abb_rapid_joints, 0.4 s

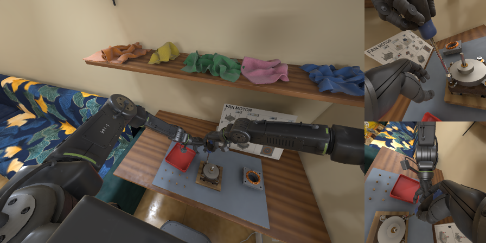R joints 95 27 -117 101 84 -32 19, 475 9 245, -13 -2 -99, 49 87 -8, 19, tips 12 22 104, 20 52 105, 5 56 105, -8 36 46, -18 35 43. L joints 83 27 -134 81 47 12 54, 518 45 126, -7 -32 -94, -59 78 -22, 26, tips 12 -20 104, 20 -59 106, 5 -58 105, -8 -34 55, -18 -33 50. Torso joints 840. Base. Camera 131 27 752, 66 23 -71, 33 -94 0
T_ROB_R: MoveAbsJ [94.6,26.6,-116.5,101.4,84.2,-32.4,19.0], vmax, fine, tool0;
T_ROB_R: g_MoveTo 19.4;
T_ROB_R: Set_thumb [12.4,22.1,104.3];
T_ROB_R: Set_index [20.5,52.0,104.8];
T_ROB_R: Set_middle [5.1,56.2,104.8];
T_ROB_R: Set_ring [-8.5,36.0,46.5];
T_ROB_R: Set_little [-18.2,35.1,42.8];
T_ROB_L: MoveAbsJ [82.7,27.3,-133.8,81.4,46.6,12.1,54.0], vmax, fine, tool0;
T_ROB_L: g_MoveTo 25.8;
T_ROB_L: Set_thumb [12.2,-20.2,104.2];
T_ROB_L: Set_index [19.9,-58.7,105.6];
T_ROB_L: Set_middle [5.3,-58.4,105.1];
T_ROB_L: Set_ring [-8.5,-33.8,55.4];
T_ROB_L: Set_little [-18.1,-33.1,50.3];
Set_torso [840.1];
Set_base [0.0,0.0,0.0];

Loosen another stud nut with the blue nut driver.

T_ROB_R: MoveAbsJ [85.4,26.0,-105.9,110.9,45.0,-61.9,86.1], vmax, fine, tool0;
T_ROB_R: g_MoveTo 4.0;
T_ROB_R: Set_thumb [12.9,32.3,101.6];
T_ROB_R: Set_index [19.7,50.7,104.8];
T_ROB_R: Set_middle [5.3,49.8,102.7];
T_ROB_R: Set_ring [-8.9,35.4,47.0];
T_ROB_R: Set_little [-17.9,35.1,42.8];
T_ROB_L: MoveAbsJ [82.4,27.5,-133.4,81.3,45.4,11.9,54.8], vmax, fine, tool0;
T_ROB_L: g_MoveTo 25.9;
T_ROB_L: Set_thumb [12.3,-20.1,104.2];
T_ROB_L: Set_index [20.0,-58.9,104.8];
T_ROB_L: Set_middle [5.3,-58.6,104.9];
T_ROB_L: Set_ring [-8.5,-33.8,55.5];
T_ROB_L: Set_little [-17.7,-32.8,49.5];
